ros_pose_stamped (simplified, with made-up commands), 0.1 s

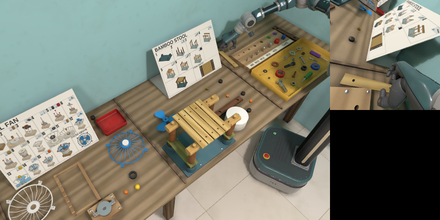R 631 -91 54, -2 -1 -100, 73 68 -2, 22, tips 16 22 107, 17 73 107, 6 43 74, -10 40 66, -21 39 60. Base. Camera 321 1265 1181, 29 -53 -80, -87 -49 0
pose: {position: {x: 0.6309, y: -0.0913, z: 0.0538}, orientation: {x: -0.398, y: -0.917, z: 0.007, w: 0.009}}
gripper: {position: 0.0216}
thumb: {thumb_x: 0.0164, thumb_y: 0.0215, thumb_z: 0.1068}
index: {index_x: 0.0168, index_y: 0.0728, index_z: 0.1072}
middle: {middle_x: 0.0060, middle_y: 0.0434, middle_z: 0.0740}
ring: {ring_x: -0.0096, ring_y: 0.0399, ring_z: 0.0665}
little: {little_x: -0.0215, little_y: 0.0389, little_z: 0.0598}
base: {forward: 0.0000, left: 0.0000, turn_left: 0.000}

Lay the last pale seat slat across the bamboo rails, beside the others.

pose: {position: {x: 0.6294, y: -0.0901, z: 0.0501}, orientation: {x: -0.325, y: -0.946, z: -0.018, w: 0.000}}
gripper: {position: 0.0221}
thumb: {thumb_x: 0.0162, thumb_y: 0.0215, thumb_z: 0.1068}
index: {index_x: 0.0168, index_y: 0.0730, index_z: 0.1071}
middle: {middle_x: 0.0060, middle_y: 0.0428, middle_z: 0.0742}
ring: {ring_x: -0.0097, ring_y: 0.0399, ring_z: 0.0667}
little: {little_x: -0.0213, little_y: 0.0389, little_z: 0.0598}
